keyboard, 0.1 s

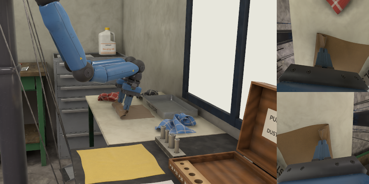R -58 440 1537, -26 96 -7, -93 -27 -24, 2. L -98 441 1684, -25 96 -7, 93 26 25, 2. Base. Camera 1289, 0 23 97, 100 -1 0

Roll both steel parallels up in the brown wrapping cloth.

R> f1 z3 L> z2
